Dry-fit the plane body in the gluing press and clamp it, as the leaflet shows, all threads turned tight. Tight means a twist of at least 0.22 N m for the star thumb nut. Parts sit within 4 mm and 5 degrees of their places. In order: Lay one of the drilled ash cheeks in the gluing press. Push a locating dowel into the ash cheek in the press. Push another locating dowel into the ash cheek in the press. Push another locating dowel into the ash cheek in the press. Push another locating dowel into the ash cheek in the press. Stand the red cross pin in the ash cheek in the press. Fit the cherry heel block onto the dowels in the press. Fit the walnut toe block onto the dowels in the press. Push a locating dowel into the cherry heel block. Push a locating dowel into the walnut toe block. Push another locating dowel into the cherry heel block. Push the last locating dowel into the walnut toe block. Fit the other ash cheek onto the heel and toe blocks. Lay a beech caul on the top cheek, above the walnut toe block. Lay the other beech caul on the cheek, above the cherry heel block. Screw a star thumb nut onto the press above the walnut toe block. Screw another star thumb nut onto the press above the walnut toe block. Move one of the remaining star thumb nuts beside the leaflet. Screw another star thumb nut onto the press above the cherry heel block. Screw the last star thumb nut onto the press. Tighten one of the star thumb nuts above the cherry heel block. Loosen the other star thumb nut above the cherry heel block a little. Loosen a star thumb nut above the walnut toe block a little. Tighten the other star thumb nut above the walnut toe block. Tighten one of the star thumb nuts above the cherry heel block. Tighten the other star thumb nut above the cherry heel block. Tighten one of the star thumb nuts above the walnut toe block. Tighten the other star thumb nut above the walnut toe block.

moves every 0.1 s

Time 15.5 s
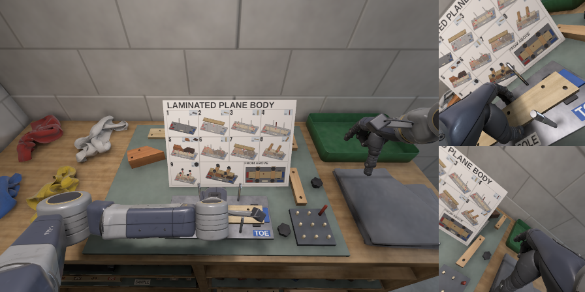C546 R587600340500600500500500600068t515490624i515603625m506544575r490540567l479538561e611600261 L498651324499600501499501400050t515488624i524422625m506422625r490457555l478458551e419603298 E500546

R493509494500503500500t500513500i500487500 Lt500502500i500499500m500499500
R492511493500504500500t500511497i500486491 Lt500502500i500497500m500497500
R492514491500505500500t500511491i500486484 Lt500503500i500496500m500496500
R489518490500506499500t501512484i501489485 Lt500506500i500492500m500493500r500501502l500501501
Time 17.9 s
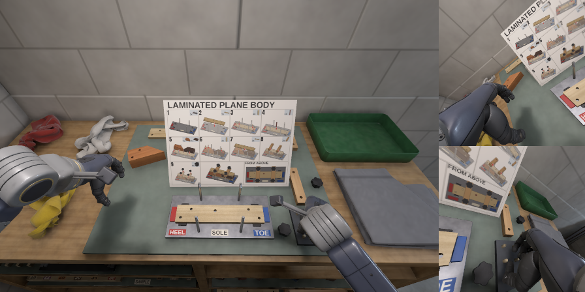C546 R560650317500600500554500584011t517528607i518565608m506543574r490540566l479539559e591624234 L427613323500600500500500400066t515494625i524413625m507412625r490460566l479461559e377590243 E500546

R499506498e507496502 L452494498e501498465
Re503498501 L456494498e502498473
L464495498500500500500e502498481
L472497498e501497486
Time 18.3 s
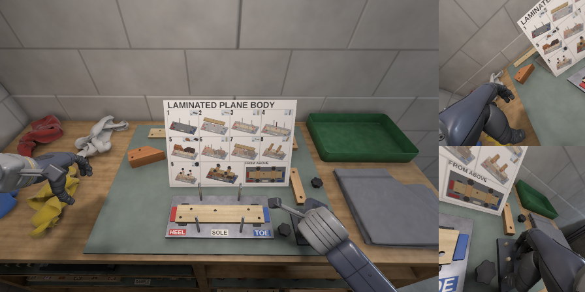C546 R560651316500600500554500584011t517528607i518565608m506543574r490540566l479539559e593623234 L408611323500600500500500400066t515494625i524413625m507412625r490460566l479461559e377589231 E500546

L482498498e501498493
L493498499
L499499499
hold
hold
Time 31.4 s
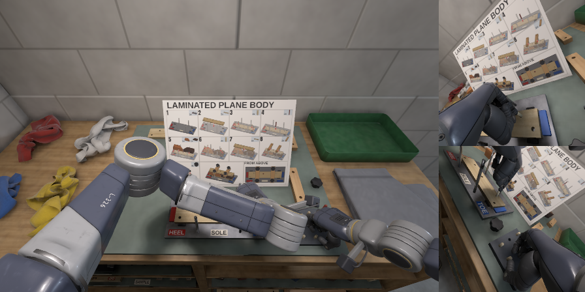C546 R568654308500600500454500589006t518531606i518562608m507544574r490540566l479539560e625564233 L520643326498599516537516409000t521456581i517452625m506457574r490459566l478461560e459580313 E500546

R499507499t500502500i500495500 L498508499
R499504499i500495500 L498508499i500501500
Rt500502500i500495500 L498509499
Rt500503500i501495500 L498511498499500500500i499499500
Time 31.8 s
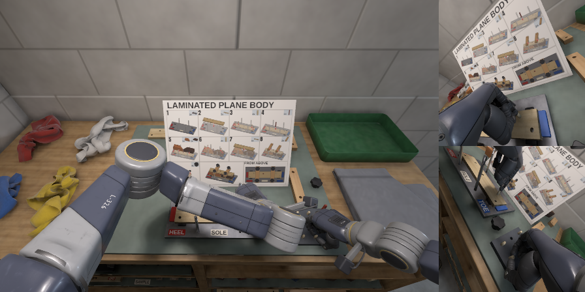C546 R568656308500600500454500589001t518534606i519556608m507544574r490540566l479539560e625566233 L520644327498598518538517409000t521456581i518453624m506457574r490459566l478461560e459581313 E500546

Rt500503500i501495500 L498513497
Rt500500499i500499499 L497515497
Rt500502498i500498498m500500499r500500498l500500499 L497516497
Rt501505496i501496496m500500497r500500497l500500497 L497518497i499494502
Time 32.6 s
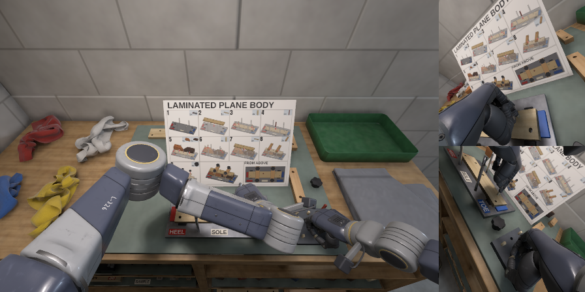C546 R568656308500600500454500589000t518536605i519554608m507544569r491540562l479539556e625566234 L520646328499598519538518409000t521456580i518456623m506457574r490459566l478461560e459583313 E500546

Rm500500497l500500498 L497516496i498492503
Rr499501499l500501499 L499510496e502502499
Rl500501499 L500504495i498491503e503498500
L499503497i498492503
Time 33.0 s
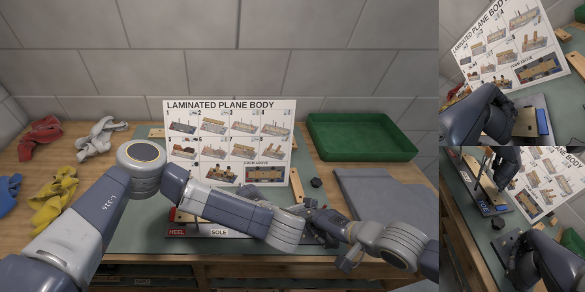C546 R568656308500600500454500589000t518535606i519554608m507544567r490540560l479541554e624566234 L521646327498599517537516409000t521456580i517453624m506457574r490459566l478461560e459582313 E500546

Li499493502
hold
Li499495502
Rr500501500
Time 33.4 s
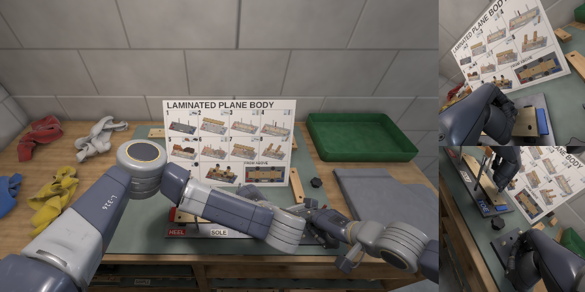C546 R568656308500600500454500589000t518535606i519554608m507544567r490540560l479541554e624566233 L521646326498599517537516409000t521456580i517452625m506457574r490459566l478461560e459582313 E500546

Rt500501500i500499500 L497503499
Rt500499500i500501500r500499500 Li499494502
Rt500498500i500502500r500499500
Rt500496501i500504500 L498503499
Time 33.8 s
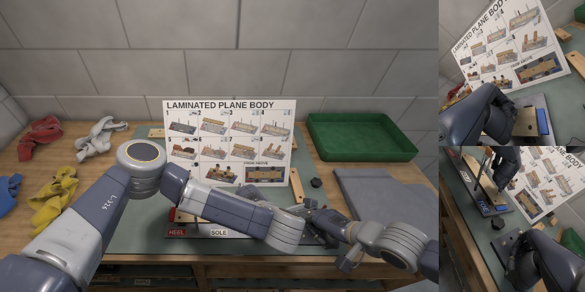C546 R568656308500600500454500589002t518533606i519556608m507544567r490540560l479541554e624566233 L521646326498599517537516409000t521456580i517452625m506457574r490459566l478461560e459582313 E500546

Rt500495500i500505500 Li499495501
Rt500498500i499506500m500500503r500500502l500499502 Li499496501
Rm500499505r500501503l500499504 Li498493502
Rt500501500i499502500m500500506r500500504 Li498491502
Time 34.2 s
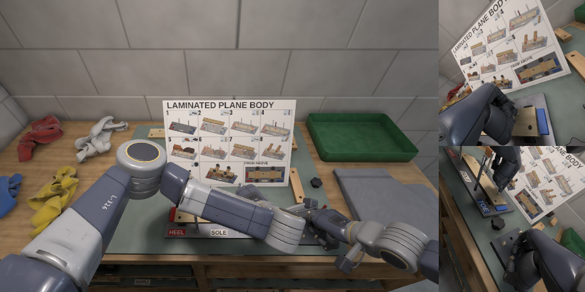C546 R568656308500600500454500589007t518530606i519562608m507543571r490540562l478540556e624566233 L521646326498599517537516409000t521456580i517451625m506457574r490459566l478461560e459582313 E500546

R500500499t500501500r500501503l501500503 Li498493502
Rm499500502r500500502 Li499498500
R500499500m499500501r500500502 Li499500500
Rl500500501 Li500501500
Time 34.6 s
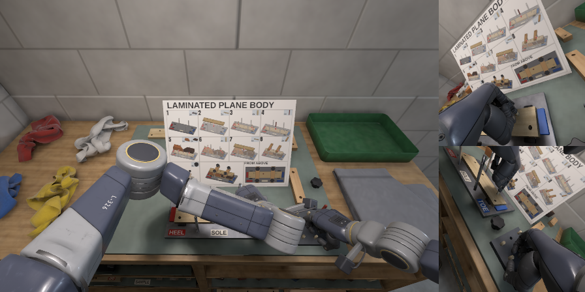C546 R568656308500600500454500589007t518531606i518562608m506544573r490540565l479540559e625566233 L520646326498599517538516409000t521456580i517449626m506457574r490459566l478461560e459582313 E500546

Rm500500501
Li500501500
Rt500504500i500495500
Rt500505500 Li500502499
Ri500495500 Li500502499
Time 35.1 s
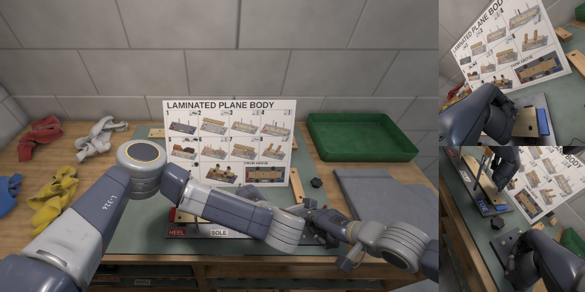C546 R568656308500600500454500589001t518535606i518558608m506543574r490540566l479539559e625565233 L520646326498599517538516409000t521456580i517451625m506457574r490459566l478461560e459582313 E500546

Ri501494500
Rt500501500
Rt500498500i500499499 Li500499500
Rt500501498i500498497m500500499r500500499l500500499
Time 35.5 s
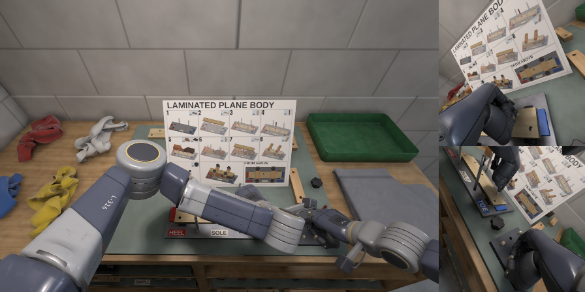C546 R568656308500600500454500589000t517534607i519555608m506543574r490540566l479539559e625565233 L520646327498599517538516409000t521456580i517452625m506457574r490459566l478461560e459582312 E500546

Rt501504497i501496497m500500497r500500497l500500497
Rt501505497i501496497l501500497
Rt501505498i501495498m500500497r500500497
Rt501506498m500500497r500500497l501501498
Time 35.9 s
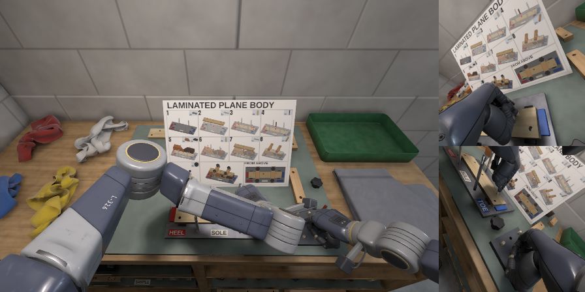C546 R568656308500600500454500589000t518536605i519554607m506543571r490540563l479540556e625565233 L520646327498599517538516409000t521456580i517452625m506457574r490459566l478461560e459582312 E500546

Rm500500497l500500498
Ri501494498m500500497r500500497l500500498 Li499498501
Rm500500497l500500498
Rm500500497r500501497l500501498 Li500499500
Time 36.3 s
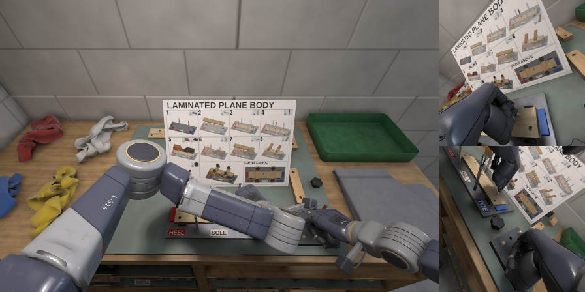C546 R568656308500600500454500589000t518536606i519554608m506544567r490540559l479540553e625565233 L520646326498599517538516409000t521456580i517451625m506457574r490459566l478461560e459582313 E500546

Rt500504498i500496498 Li500501500
Rt500501499i500499499m500500501r500500501l500500501
Rt500499500i500501500m500500502
Rt500498500i500502500 Li500502499
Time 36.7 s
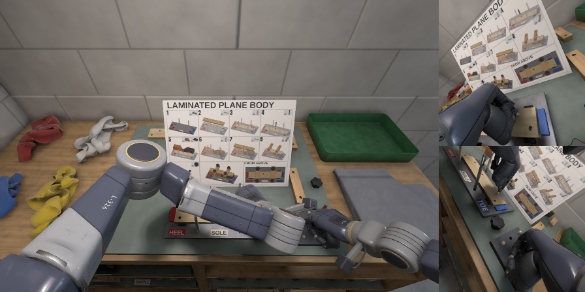C546 R568656308500600500454500589000t518535606i519555608m506543567r490541559l478540554e625566233 L520646326498599517538516409000t521456580i517450625m506457574r490459566l478461560e459582313 E500546

Rt500497500i500503500
Rt500495501i500504500
Rt500497500i499506499m500500503r500500502l500500502 Li501505498
Rt500499500m500500505r500500504
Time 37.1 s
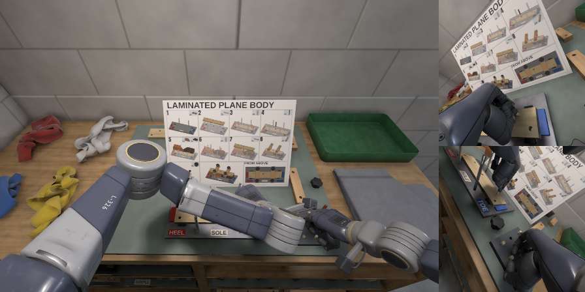C546 R568656308500600500454500589007t518531606i519561608m506543569r490540561l478540555e625566233 L520646327498599517538517409000t521456580i517450625m506457574r490459566l478461560e459582313 E500546

Ri499503500m500500505
R498500498m500500502r499500503l500500502 Li500504499
Rm500500502r500500502
Rr500500502l500500502 Li501506498
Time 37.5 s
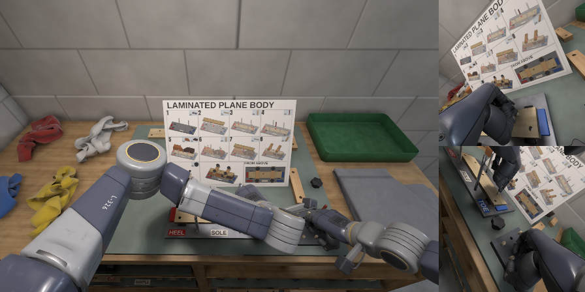C546 R568656308500600500454500589007t518531606i518563608m506543573r490540564l478540557e625566233 L520646327498599517538517409000t521456580i517451625m506457574r490459566l478461560e459582313 E500546

R499499499r500500502 Li501504498
Li501505498
Rl501499501
Rt500504500i500496500m500500501l501499501 Li500502500
Rt500505500i501495500
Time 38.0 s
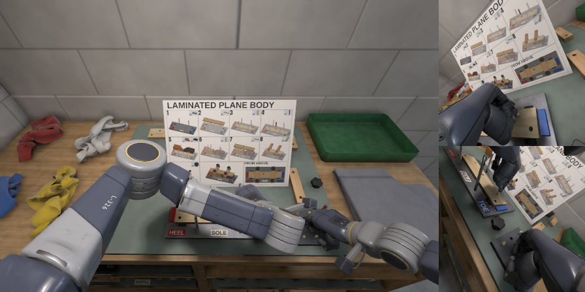C546 R568656308500600500454500589006t518532606i518562608m506543574r490540566l479539559e625566233 L520646327498599517538517409000t521456580i517451625m506457574r490459566l478461560e459582312 E500546

Ri501495500 Li500503499
Ri501495500 Li501506498
Rt500501500i500495500
Rt500501500i500495499
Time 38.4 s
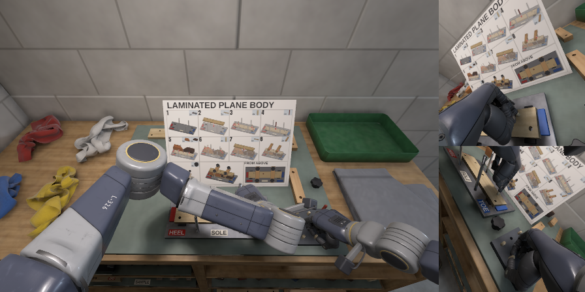C546 R568656308500600500454500589000t518536606i519556608m506543574r490540566l479539559e625566233 L520646327498599517538517409000t521456580i517451625m506457574r490459566l478461560e459582313 E500546

Rt500499499i500499498 Li501506498
Rt501502498i501497498m500500497r500500497l500500499
Rt501504497i501496497l500500497
Rm500500497r500500497l501500497
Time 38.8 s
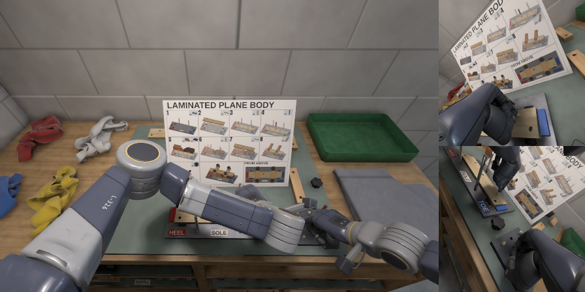C546 R568656308500600500454500589000t518535605i519555607m506543573r490540565l479539558e625566233 L520646327498599517538517409000t521456580i517452624m506457574r490459566l478461560e459582312 E500546

Rt500504499i500496499m500500497r500500497
Rt500502500i500498500m500500497r500500497l501501498
Rm500500497r500500497l500500498
Rm500500497r500501498l500501498
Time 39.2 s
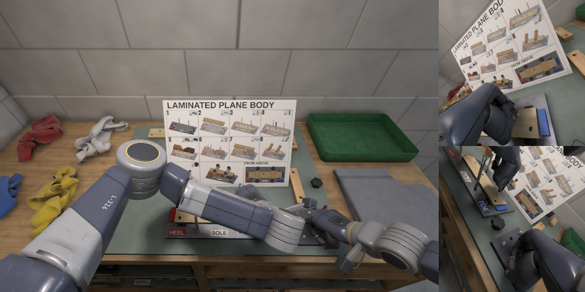C546 R568656308500600500454500589000t518536606i519555608m506543568r490540561l479540555e625566233 L520646327498599517538517409000t521456580i517452624m506457574r490459566l478461560e459582312 E500546

Rm500501498
hold
Rt500501500i500499500m500500501l500499500 Li501504498
Rt500499500i500501500r500499501l500499501
